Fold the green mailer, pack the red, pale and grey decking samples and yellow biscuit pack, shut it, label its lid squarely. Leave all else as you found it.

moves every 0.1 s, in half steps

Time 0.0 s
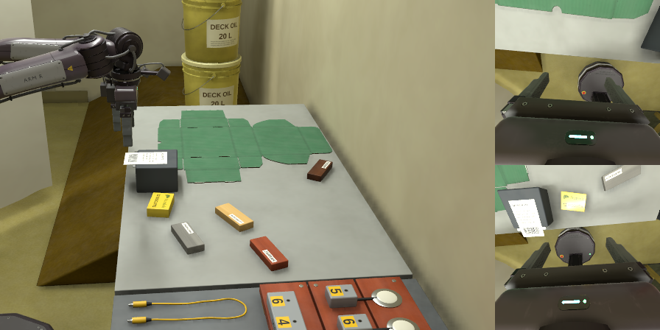C525 R435644585500600500513500401110e356607545 L410673677500600500513500401110e325610646

R498498498 L498498498
B502503502
B507509508
B514518516
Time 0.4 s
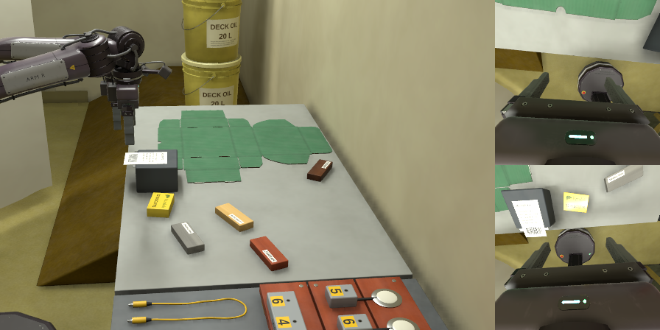C525 R436644589500600500515500401110e357607547 L409673680500600500515500401110e325610648

B521528523
B527536529
B532542535
B535547540
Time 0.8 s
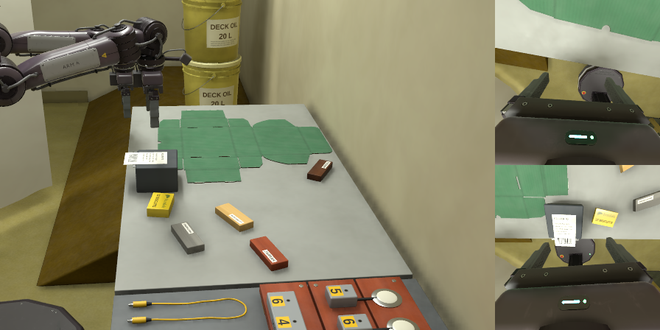C525 R446645620500600500524500403110e370607568 L411673709500600500524500403110e330610665

B537551542
B538552543
B538551543
B536550541
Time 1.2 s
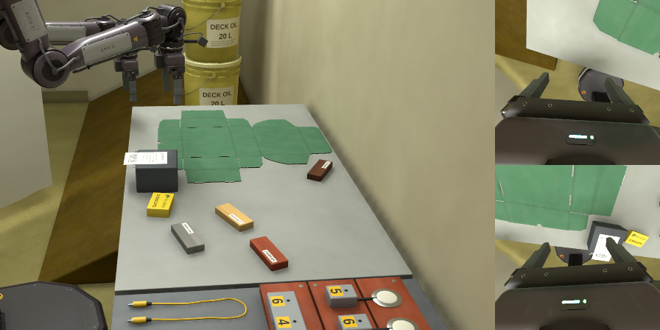C525 R453644663500600500537500407110e384607600 L406673746500600500537500407110e331610691

B534546538
B530541534
B525534529
B520526522
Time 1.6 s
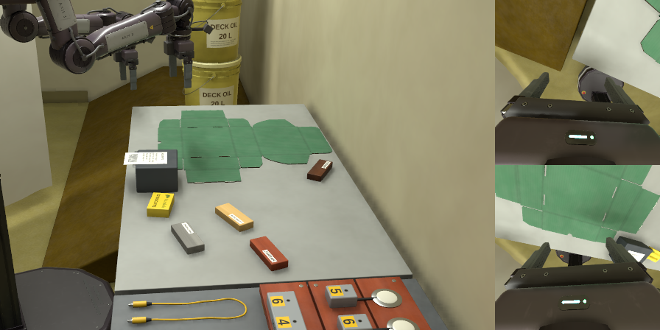C525 R455644696500600499546500411110e393607628 L400673774500600499546500411110e330610713

R497498492 B513517515
B506508507
hold
hold
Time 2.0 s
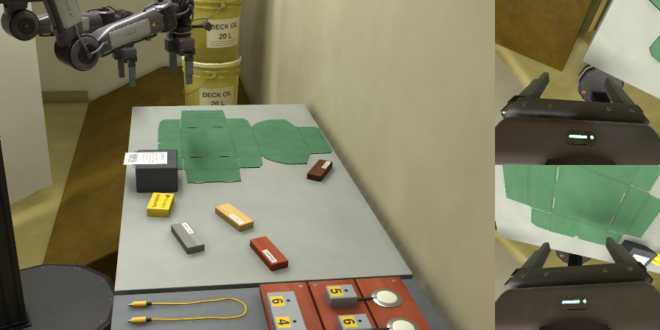C525 R454644701500600500548500412110e394607635 L398673778500600500548500412110e330610718

hold
hold
hold
hold
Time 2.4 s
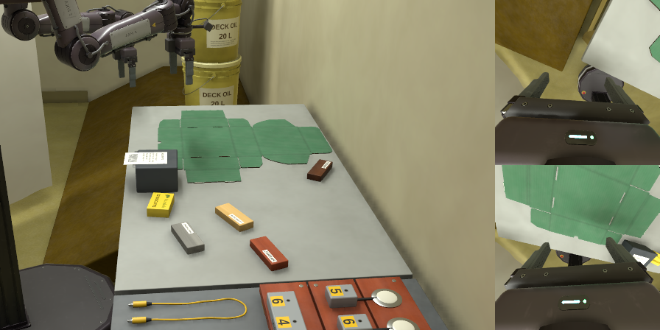C525 R455645701500600500548500412110e395607635 L399673778500600500548500412110e330610718

hold
hold
hold
hold
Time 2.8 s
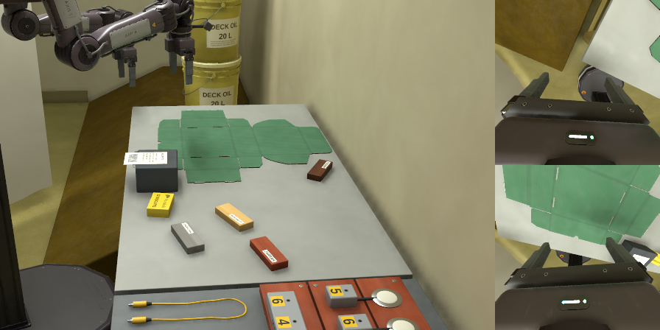C525 R454644701500600500548500412110e395607635 L398673778500600500548500412110e330610718

R500506498e504506503 L500506498e503506505
R500520500e504520503 L500520500e503522505
R498534500e504534503 L498534500e504536503
R498540498e502540502 L498540498e504542503
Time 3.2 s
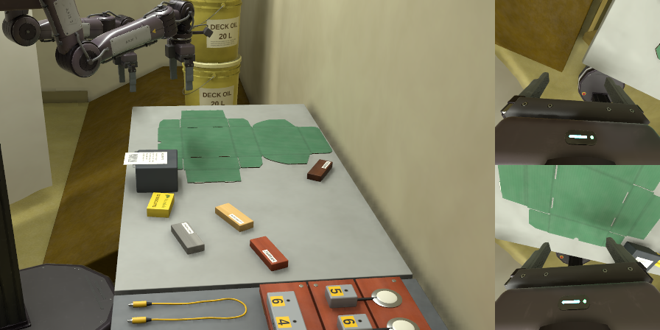C525 R455650701500600500548500412110e395611635 L399679778500600500548500412110e330614719

R499538496e501540504 L499536496e504542503
R498524498e501528504 L498524498e502530502
R498508498
hold
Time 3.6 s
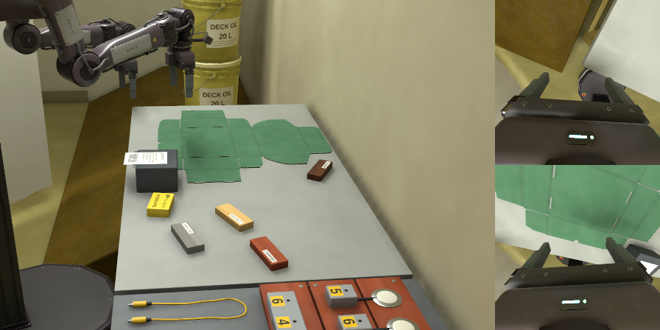C525 R455655701500600500548500412110e395617635 L399683778500600500548500412110e330620718

hold
hold
hold
R523526479500508498500 L500500454505500491460
R548552462501516496500 L502500409510500483460
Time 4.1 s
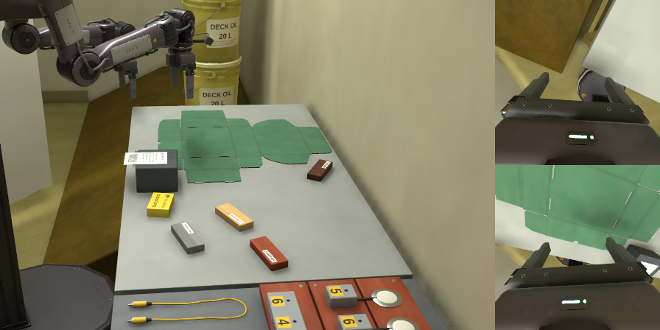C525 R457657700500600500546500411110e395617634 L399684775503600501548500412110e328620716

R553560451503520496500 L501500389511500481460
R555558451503520494500 L503500391511500479500
R555560455503518494500 L504502396511500479500
R556560459503518494500 L506502398511500479460
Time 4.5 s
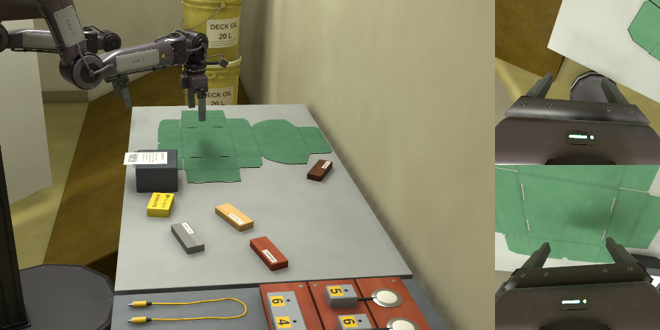C525 R469671689504600501532500405110e398617630 L399684751517598510548501412089e309617707

R554560461501520494500 L504500400511500479460
R552562459501520494500 L502500397509500479460e447482521
R544568462503520494500 L502500393509500479460e466488515
R534570470503518494500 L502500393511500479460e481492507
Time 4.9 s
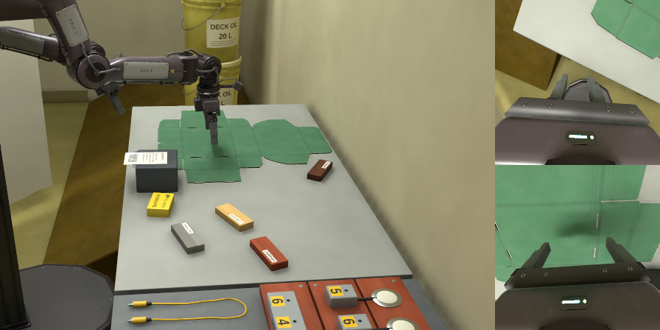C525 R480685681507600501517500401110e403617629 L400684729533593518548500412031e296613711

R521554483501510496500 L500500395511500481469
R505536493 L500508399511500481500
R496522499 L501532415511500479500
R492516501 L503552436511500481500
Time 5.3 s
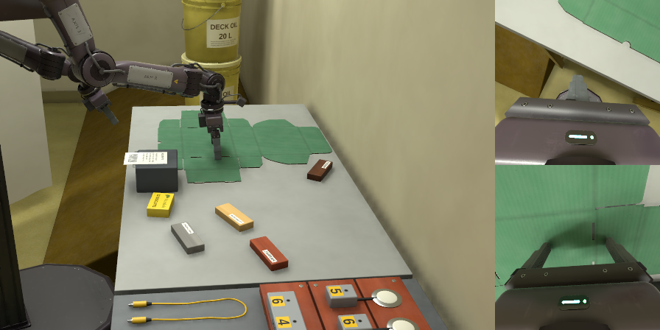C525 R483695679509600501513500401110e406616629 L401687707546585525548500412000e296612707

R494510501 L501538464506502489500
R492512501
R490514501 L502502502500500498500
R488514502
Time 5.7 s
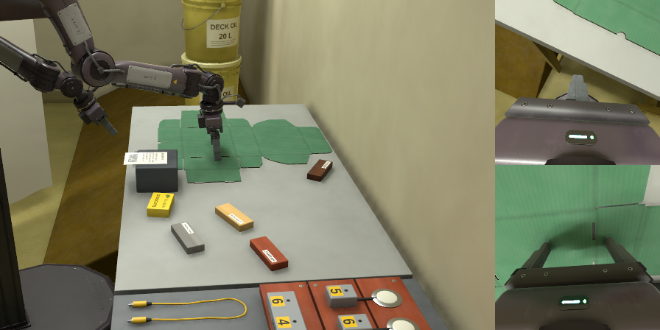C525 R483695679510600501513500401110e406615629 L401692703551582528548500412000e297612705

R484514512500494502500
R478514525500488502500 L498498500
R473516535500486502500
R469516538500484502500
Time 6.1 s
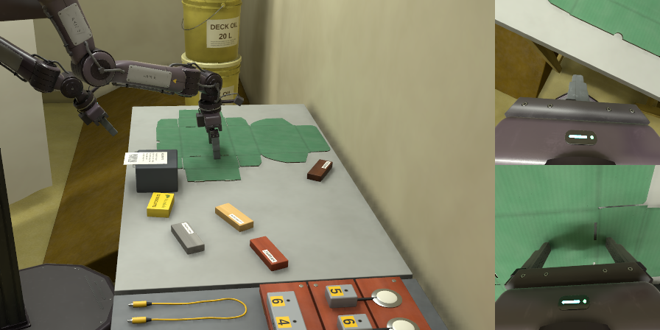C525 R481695682509600502518500402109e406615630 L401692702551582528548500412000e297612705

R467516534500484502500
R463516531500484502500
R462516529500484502500
R458516527500484502500
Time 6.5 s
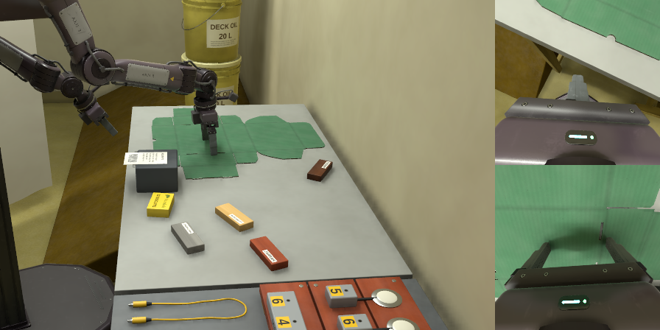C525 R477695689509600503528500404109e405615632 L401692702551582528548500412000e297612705

R456516524500484502500
R457516522500484502500
R455516520500484502500
R455516516498484502500
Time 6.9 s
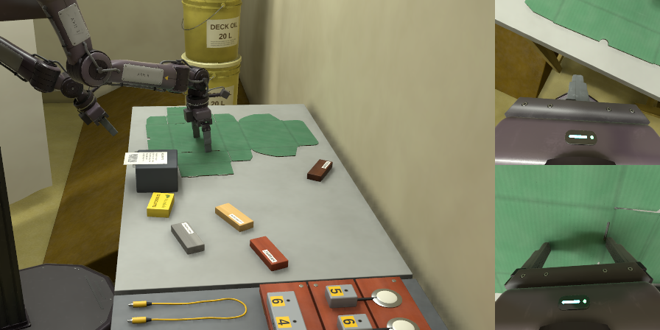C525 R471695693509599504538500407110e402616631 L401692703551582528548500412000e297612705

R452516514497486504500
R452516512497486504500
R452516512498486502500
R455516508498488502500
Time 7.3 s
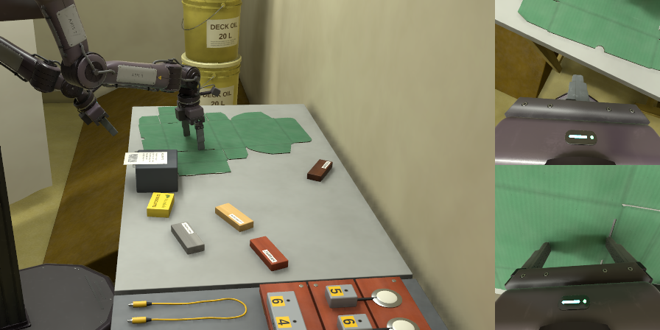C525 R465695696509599505545500411109e399617629 L401692703551582528548500412000e297612705

R466518499
R483522494497498504500
R489524488497500504500
R492524487
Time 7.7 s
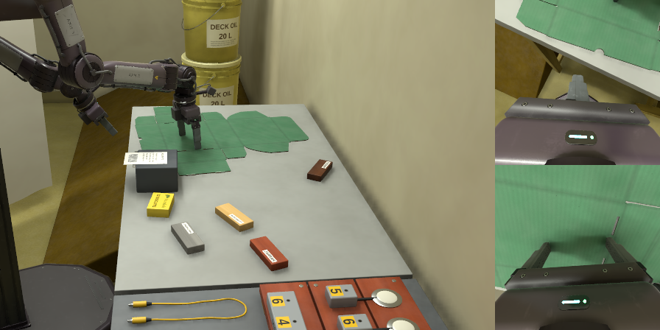C525 R461695697509599505548500412109e398618629 L401692703551582528548500412000e297612705

hold
R492526487
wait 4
L502500498
hold
hold
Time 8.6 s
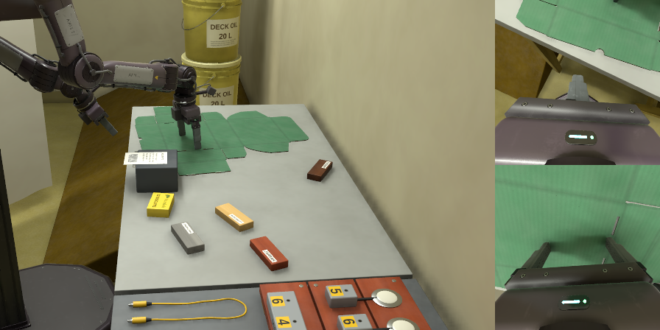C525 R461695697509599505548500412109e398618629 L401692703551582528548500412000e297612705

hold
R492506485
R494490483498504502500
R510488483500514502500 L500498498
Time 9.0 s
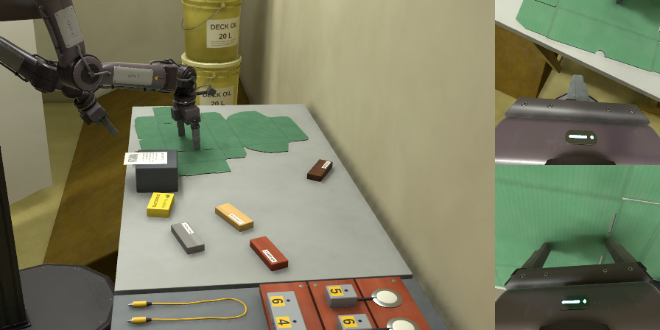C525 R461694695508600504546500411110e397618628 L402692703551582528548500412000e297612705

R528490486500524500500
R536496485500528500500
R534502486500528500500
R520512489500518500500
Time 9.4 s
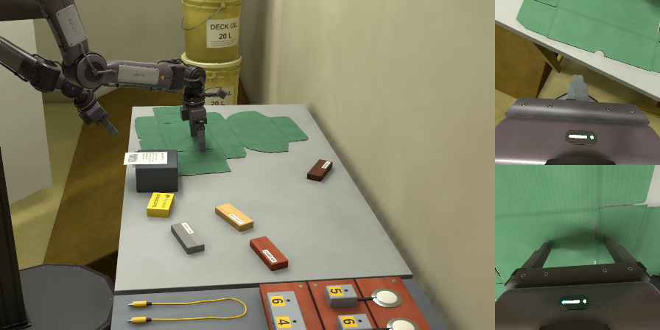C525 R469694692508600503527500404110e400617630 L401692703551582528548500412000e297612705

R503520492
R495518493
R493522493
R493526493
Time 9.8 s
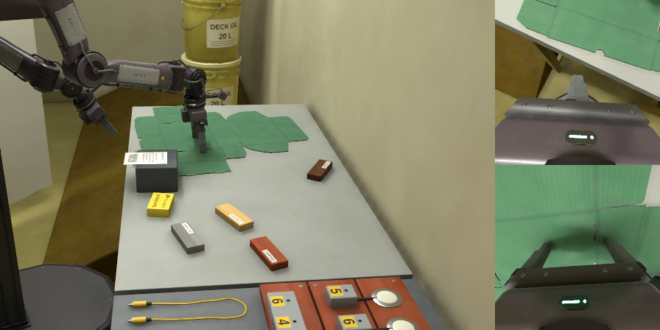C525 R469695691509600503526500403109e401617631 L401692703551582528548500412000e297612705

R491528491
R491532491
R489532490
R485534494500494502500
R480534497500490502500
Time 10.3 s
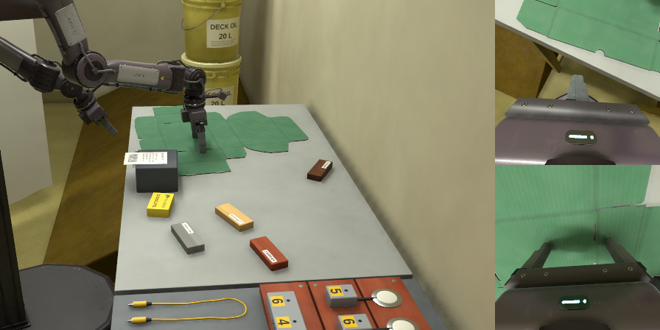C525 R469695691510600503526500404110e401617631 L401692702551582528548500412000e297612705

R476534501500484502500
R471534504498480502500
R467534506497480504500
R465534507497478504500
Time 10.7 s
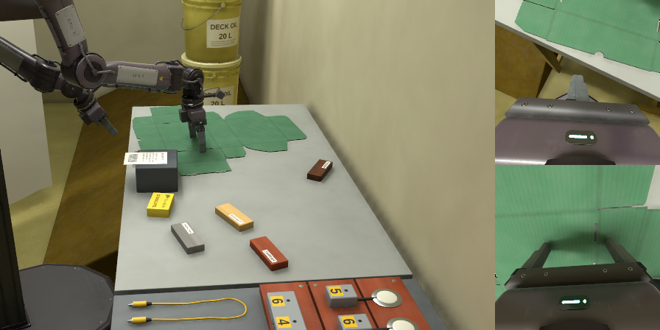C525 R468695692510599504533500406110e400617630 L401692702551582528548500412000e297612705

R462534509497478504500
R462534509497480504500
R462534509497480506500
R463534507497480506500
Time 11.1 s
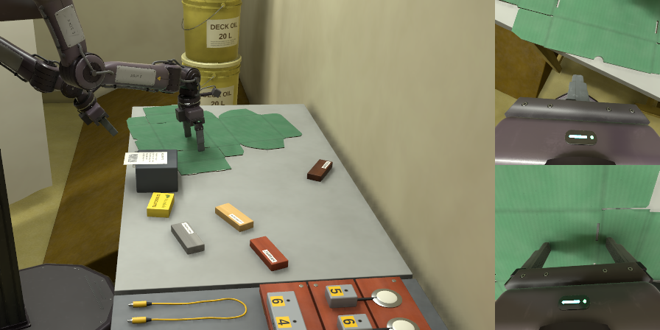C525 R465695694510599505541500409110e399618629 L401692702551582528548500412000e297612705

R463534507497480504500
R463534505497482504500
R470534500
R478532497497494504500
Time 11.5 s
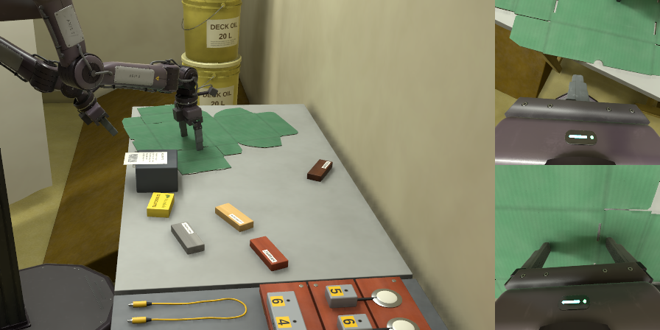C525 R463695695510599505548500412110e398618628 L401692702551582528548500412000e297612705

hold
R480532495497498504500
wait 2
L497502534500506500500
L497506568500514500500
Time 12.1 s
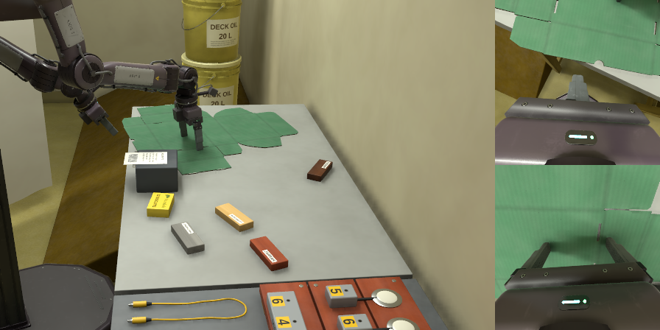C525 R463695695510599505548500412110e398618629 L401692703551582527547500412000e296612707

L497508582500516500500
L496508576500514500500
L498522546500508500500
L504536515
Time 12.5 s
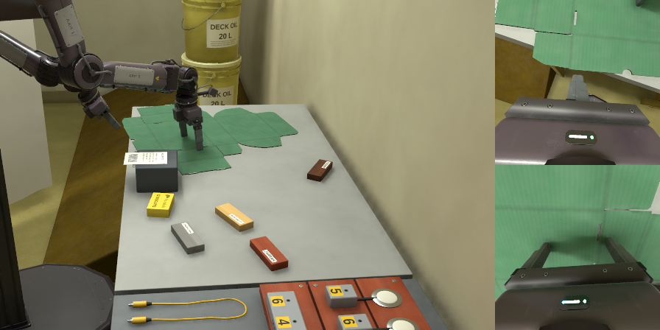C525 R463695695509599505548500412110e398618628 L400695720553582522538500407000e293611719

L516534504
L525522509
L521502511
L513482506
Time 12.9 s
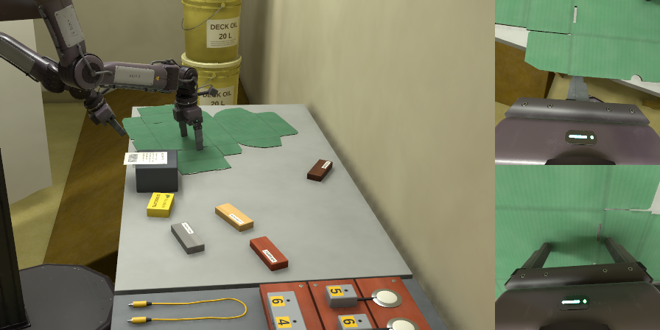C525 R463695695509599505548500412110e398618628 L405700721553582522538500407000e297613718

L506470503
L506462503
L512458504
L517454506500502500500
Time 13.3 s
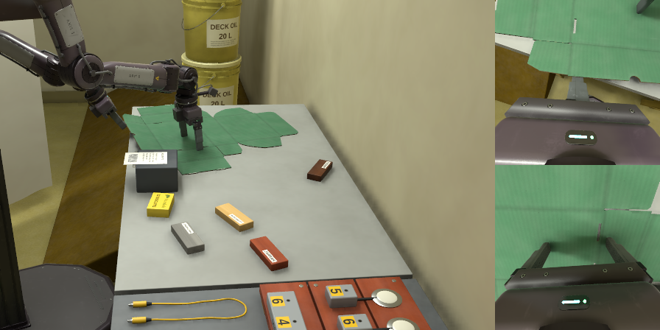C525 R463695695510599505548500412110e398618628 L405693722553582522538501407000e296613719

L527450512497502504500
L536452515495500509500
L550456519494500515500
L559464524491500521500
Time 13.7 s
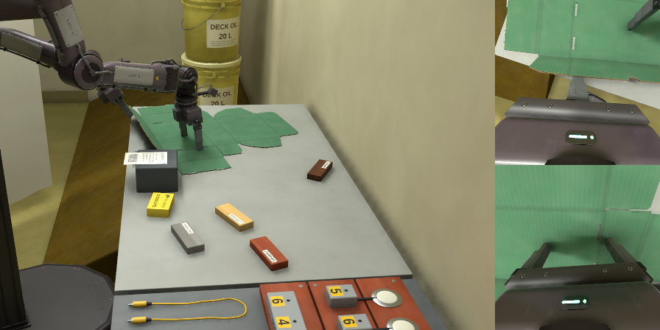C525 R463695695510599505548500412110e398618628 L412684724546587519537500407000e301615720

L565476527488500527500
L565490527488500529500
L563506527488500529500
L559518524488500529500
